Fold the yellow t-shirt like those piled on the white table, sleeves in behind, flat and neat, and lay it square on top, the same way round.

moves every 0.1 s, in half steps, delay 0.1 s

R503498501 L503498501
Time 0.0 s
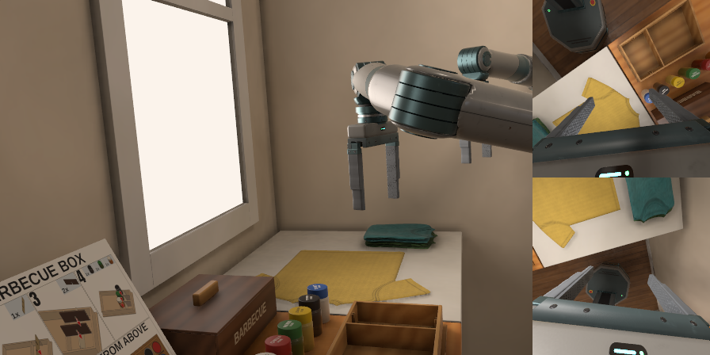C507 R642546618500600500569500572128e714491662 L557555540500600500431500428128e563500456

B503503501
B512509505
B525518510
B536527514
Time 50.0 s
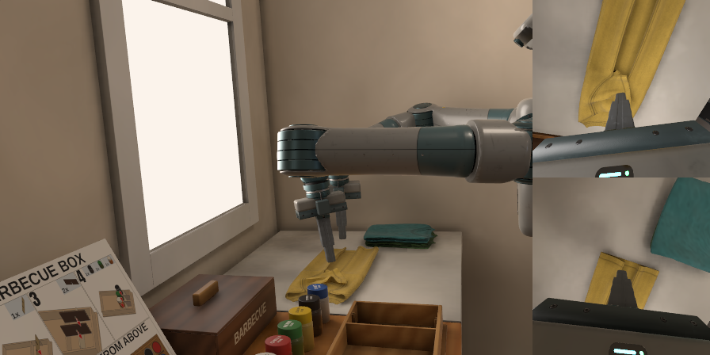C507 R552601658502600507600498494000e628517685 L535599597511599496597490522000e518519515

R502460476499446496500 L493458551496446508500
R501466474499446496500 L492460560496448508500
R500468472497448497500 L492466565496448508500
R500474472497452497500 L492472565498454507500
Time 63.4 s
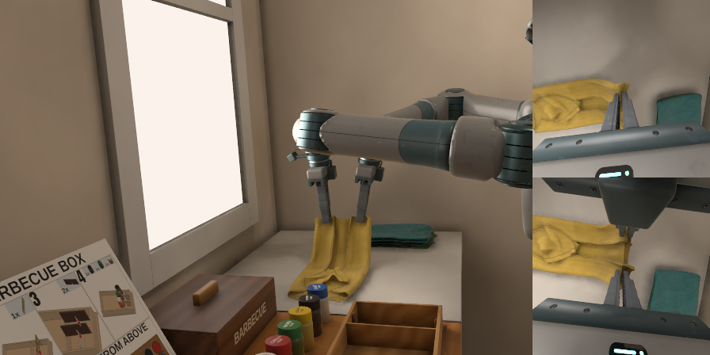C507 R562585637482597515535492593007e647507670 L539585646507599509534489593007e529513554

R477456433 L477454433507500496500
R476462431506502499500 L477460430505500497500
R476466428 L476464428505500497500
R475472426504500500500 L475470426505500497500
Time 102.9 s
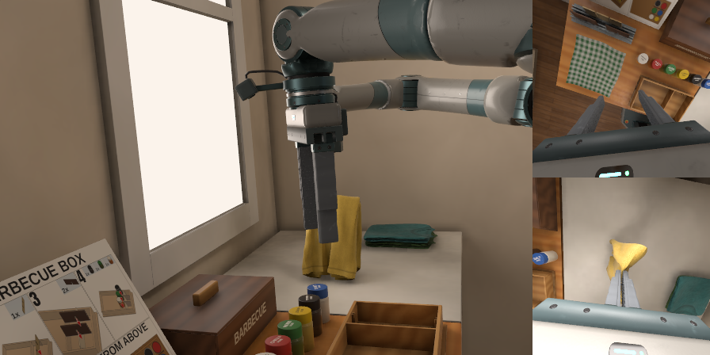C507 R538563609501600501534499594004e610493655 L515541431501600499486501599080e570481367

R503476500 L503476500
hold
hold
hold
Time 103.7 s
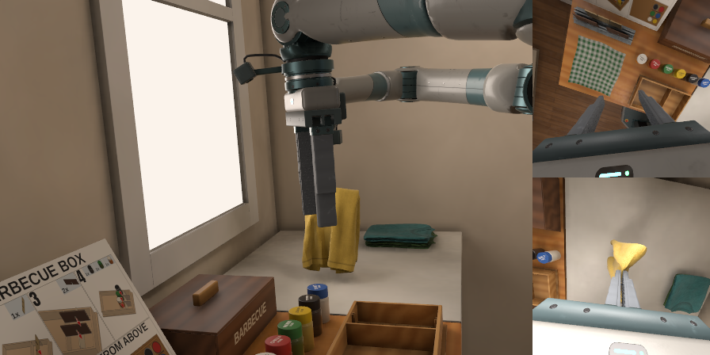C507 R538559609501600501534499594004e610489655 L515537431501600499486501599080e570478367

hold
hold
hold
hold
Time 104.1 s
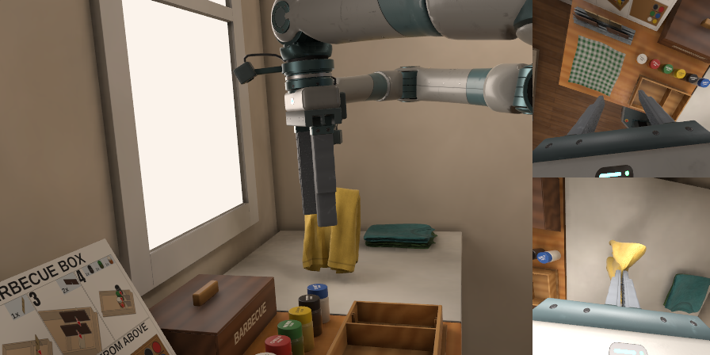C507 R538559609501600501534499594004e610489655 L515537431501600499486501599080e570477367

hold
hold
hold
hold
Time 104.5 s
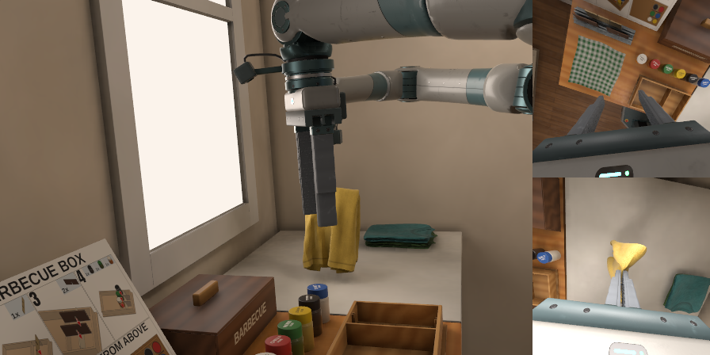C507 R538559609501600501534499594004e610489655 L515537431501600499486501599080e570477367

hold
hold
hold
hold
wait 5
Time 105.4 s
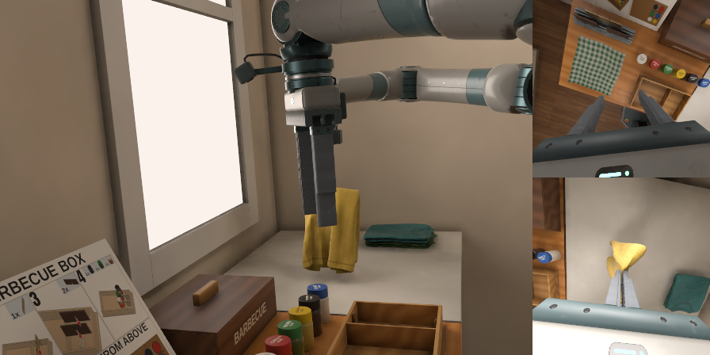C507 R538559609501600501534499594004e610489655 L515537431501600499486501599080e570477367

hold
R504498501
R509496502500502500500
R513496503500504500500
R518494503500506500500
R524492505500508500500
R528490506500510500500
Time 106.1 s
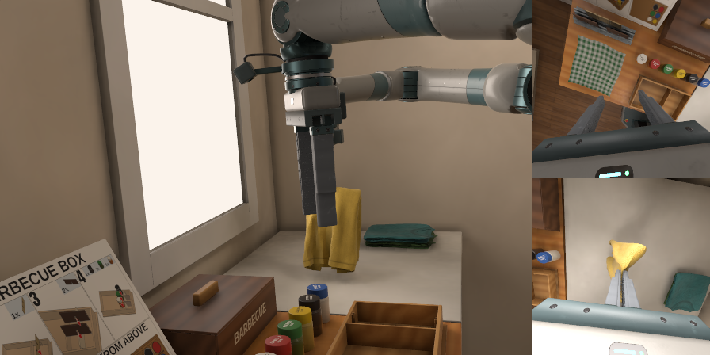C507 R540559610501600501536499593004e612489656 L515537431501600499486501599080e570477367

R535490510500512500500
R540488510500514500500
R549488512500518500500
R552486515500520500500
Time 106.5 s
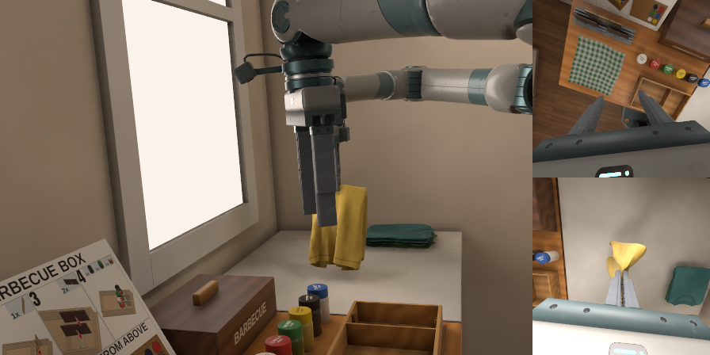C507 R545558611500600501542499591004e617489658 L515537431501600499486501599080e570477367

R561486516500522500500
R564484519500524500500
R570484521500526500500
R576484523500528500500
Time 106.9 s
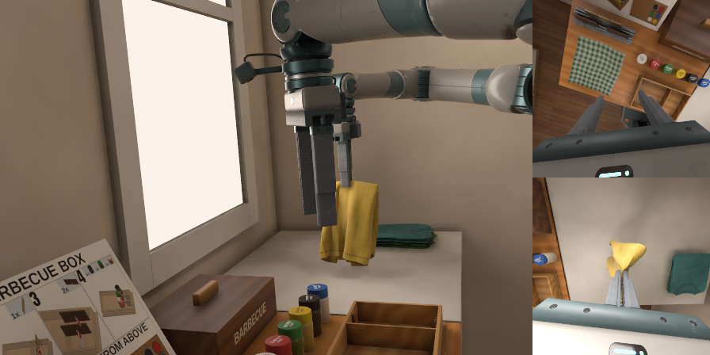C507 R554556614500600501552499585004e626490662 L515537431501600499486501599080e570478367

R580486524498530499500
R580488524498532499500
R580490524498532499500
R582492525500532500500
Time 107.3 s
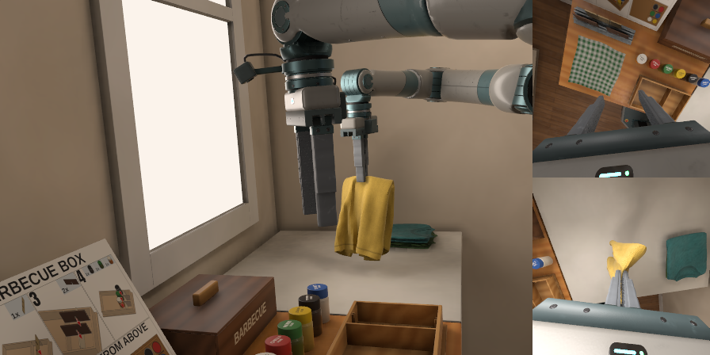C507 R567554619500600500567500574004e638492665 L515537431501600499486501599080e570478367

R583494523500532500500
R583494523500532500500
R586496523500532500500
R586496523500532500500 L501498498
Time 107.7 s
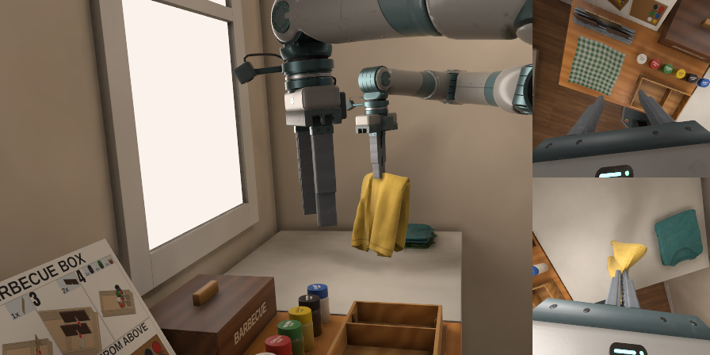C507 R578553622499600500578500563004e652495667 L515537431501600499486501599080e570478367

R587496521498532499500
R587496521500532497500
R586496523500532497500
R586496523501532498500
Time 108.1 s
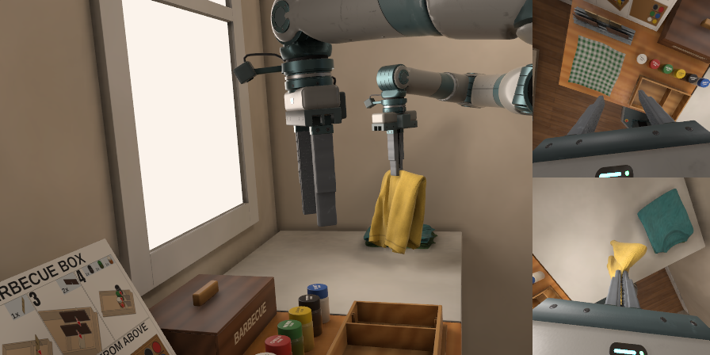C507 R592553626499600500587501549004e667499667 L515537431501600499486501599080e570478367

R585496525500532500500
R583496523500532500500e591536484
R581496527500532500500
R579498528500532500500
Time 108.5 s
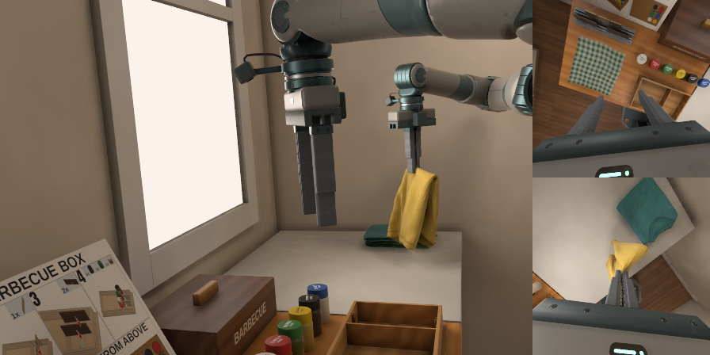C507 R605552630499600500594501533004e682505665 L515537431501600499486501599080e570477367

R577498531501532498500
R576498533500532497500e584514473
R570498536500532497500e582502472
R568498540500530497500e586490470
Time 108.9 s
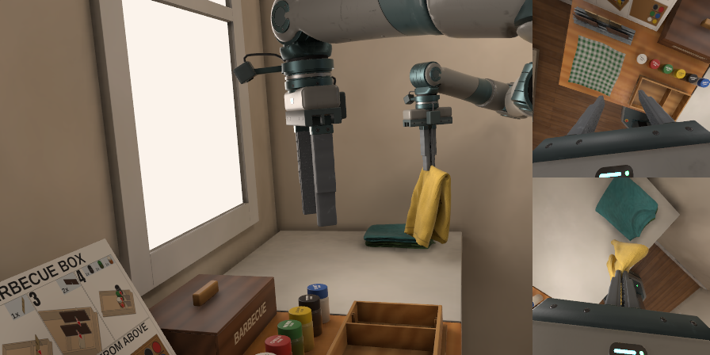C507 R616552635499600500599501516004e696508661 L515537431501600499486501599080e569477367

R566500543501528498500e586486467
R565500547501526498500e582480465
R562502550501526498500e579466463
R563504553501526498500e576452460
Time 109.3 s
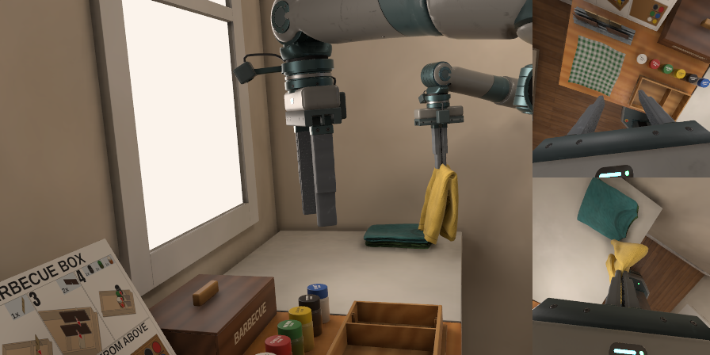C507 R627553642500600499600500501004e709506655 L515537431501600499486501599080e569478367

R561504555501524498500e571446456
R560506556501524498500
R555506557501522498500
R553508556501522498500
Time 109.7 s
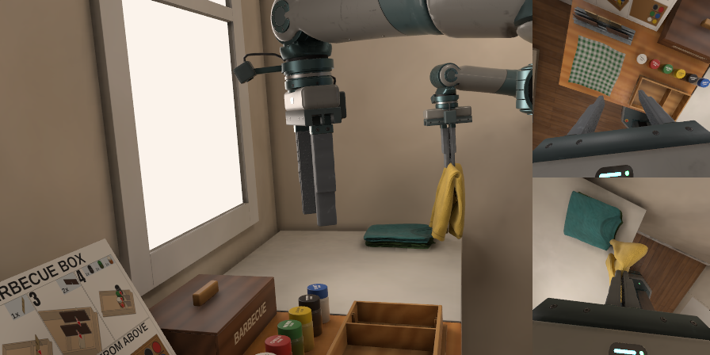C507 R636554651501600499599499487004e720499649 L515537431501600499486501599080e569477367

R548510552501520498500
R543508549501518498500
R537508544501516498500e519502485
R532506540501514498500e513508490
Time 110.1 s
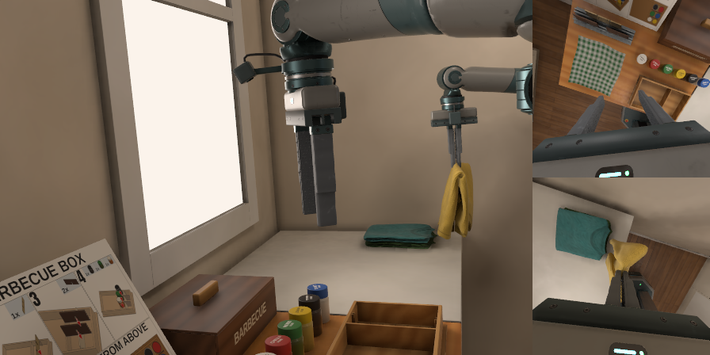C507 R643555659502600499597498477004e725498645 L515537431501600499486501599080e569477367

R528506536501514498500e512506491
R524504531501512498500
R519504525
R515502519500506500500
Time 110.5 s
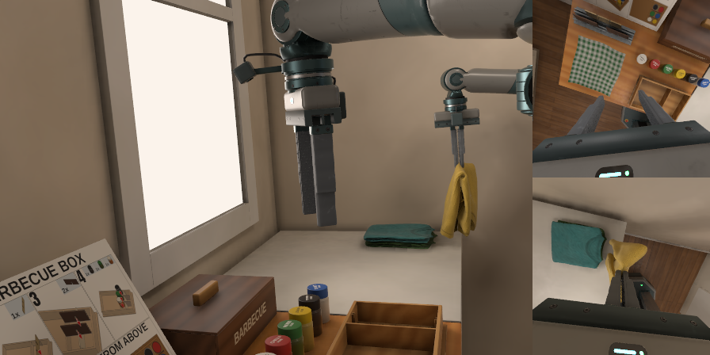C507 R647557666503600499595497470004e727499643 L515537431501600499486501599080e569477367

R512500514500506500500
R510500510
hold
hold
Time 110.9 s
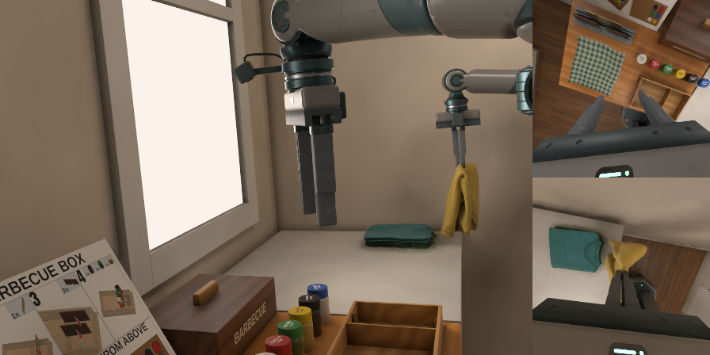C507 R649557668503600499595497467004e728499643 L515537431501600499486501599080e569477367

hold
hold
hold
hold
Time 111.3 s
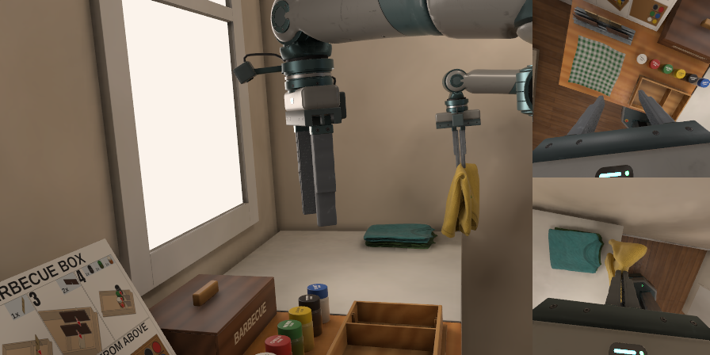C507 R649557668503600499594497467004e728499643 L515537431501600499486501599080e569477367

hold
hold
hold
hold
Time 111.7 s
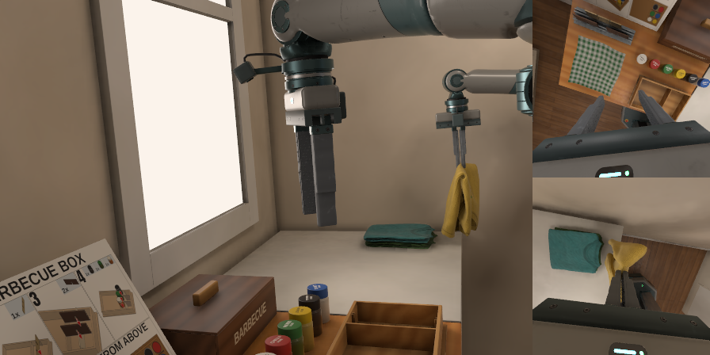C507 R649557668503600499594497467004e728499643 L515537431501600499486501599080e569477367

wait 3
R500500500
R497502500
R492506501
R486512502500500497500
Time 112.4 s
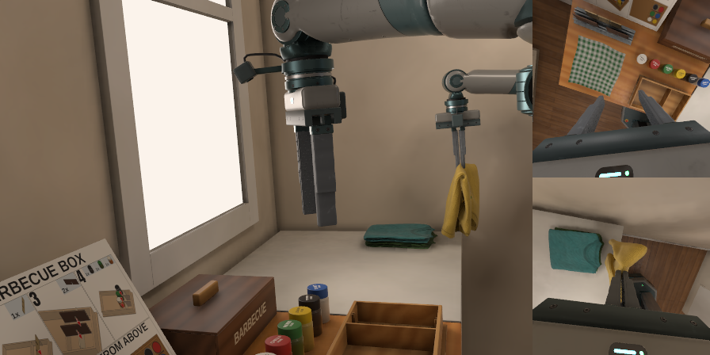C507 R648558668503600499594497467004e727499643 L515537431501600499486501599080e569477367

R479516504
R472520506498500496500
R465524509498500496500
R461524511e452504533
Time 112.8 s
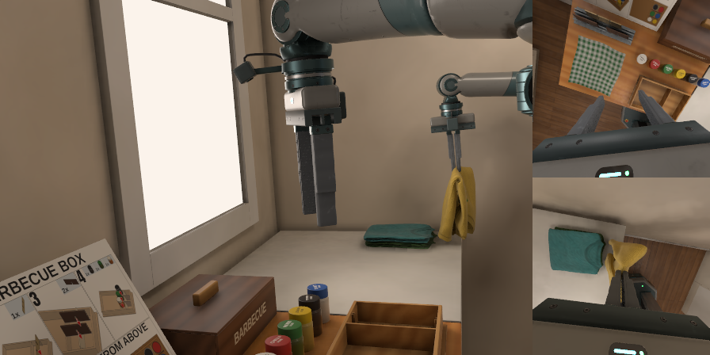C507 R644561669505600498594495468004e722498647 L515537431501600499486501599080e569477367

R459524511498500496500e452504533
R456522511e446508534
R455520513499500494500
R455518513500500493500
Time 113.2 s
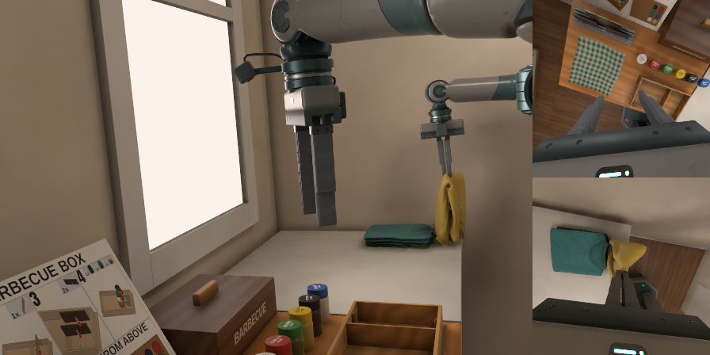C507 R637565671507600497594492468004e715499652 L515537431501600499486501599080e569477367

R452516513499500492500
R451514515499500492500
R451514515496500492500
R451512515496500492500
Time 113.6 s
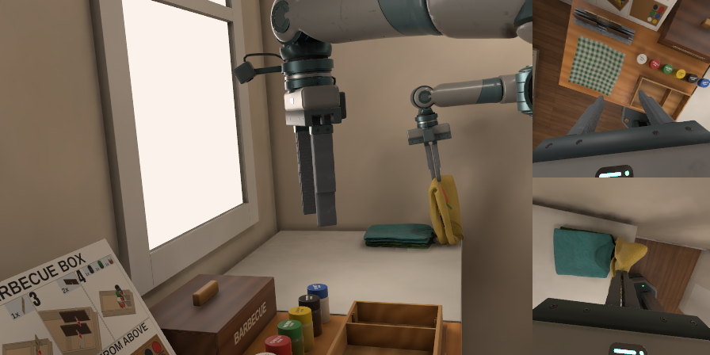C507 R629568674512599496594487468004e704498658 L515537431501600499486501599080e569477367

R451512515497500490500
R451510515497498490500
R451510515499498489500
R451510515496498489500
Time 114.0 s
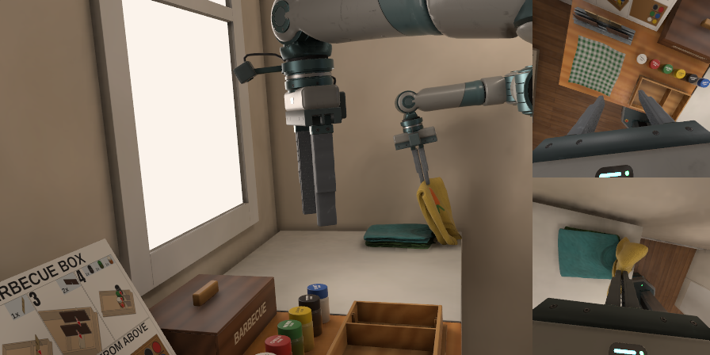C507 R621570677518598493593481469004e692498662 L515537431501600499486501599080e569477367

R455508513496500489500
R459508514497500490500
R467504510499500492500
R474504508499500494500
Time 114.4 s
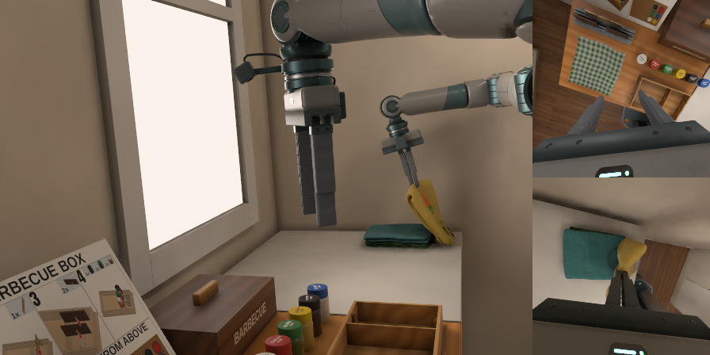C507 R614572679523597491592475470004e681499665 L515537431501600499486501599080e570477367

R479502504498500496500
R488500503
hold
R498498499
